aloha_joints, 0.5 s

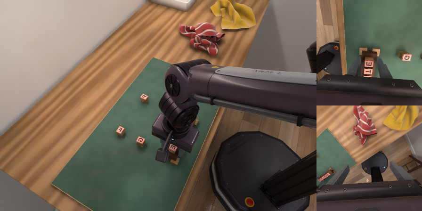R joints 162 -9 -134 83 -28 76 -162, 438 70 341, 0 0 -100, 0 -100 0, 110. L joints 43 133 -72 125 -57 14 31, 188 531 49, 0 0 -100, 87 50 0, 44. Torso joints 633. Base. Camera 5 696 604, 49 -31 -82, -53 -85 0
[0.748, 2.323, -1.254, 2.176, -0.991, 0.245, 0.541, 0.40, 2.830, -0.164, -2.346, 1.448, -0.492, 1.334, -2.819, 1.00, 0.633, 0.000, 0.000, 0.000]

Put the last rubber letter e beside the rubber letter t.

[0.753, 2.369, -1.205, 2.188, -1.027, 0.296, 0.535, 0.40, 2.831, -0.162, -2.345, 1.450, -0.493, 1.333, -2.819, 1.00, 0.633, 0.000, 0.000, 0.000]
